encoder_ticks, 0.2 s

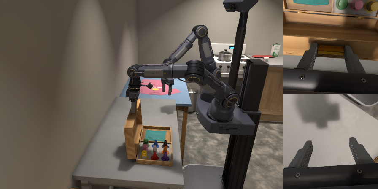R joints -40 28 -31 114 -8 45 -17, 399 -139 180, 1 0 -100, -56 83 0, 70. L joints 24 45 39 63 -48 82 14, 592 299 243, 3 0 -100, 1 100 0, 50. Torso joints 579. Base. Camera 436 1380 783, 9 -92 -38, -99 -10 0
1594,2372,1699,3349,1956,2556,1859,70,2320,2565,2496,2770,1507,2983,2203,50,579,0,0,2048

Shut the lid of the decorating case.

1593,2371,1699,3349,1956,2558,1860,70,2380,2490,2524,2903,1530,2946,2234,44,578,0,0,2048
